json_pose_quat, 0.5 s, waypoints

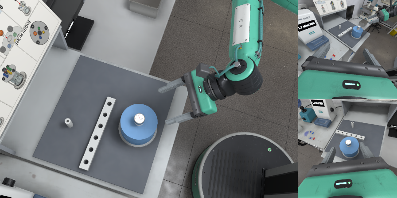R 584 -15 205, 74 32 -59, 40 -92 0, 80. L 560 427 269, 43 -80 -43, -88 -47 0, 110. Camera 629 253 909, 1 -36 -93, -97 -21 7
{"right": {"position": [0.584, -0.015, 0.205], "rotation": [0.094, -0.874, -0.181, -0.442], "gripper": 0.080}, "left": {"position": [0.560, 0.427, 0.269], "rotation": [0.275, 0.726, -0.433, 0.458], "gripper": 0.110}}

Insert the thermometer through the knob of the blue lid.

{"right": {"position": [0.567, -0.022, 0.219], "rotation": [0.093, -0.874, -0.180, -0.441]}, "left": {"position": [0.560, 0.427, 0.268], "rotation": [0.275, 0.726, -0.434, 0.458]}}
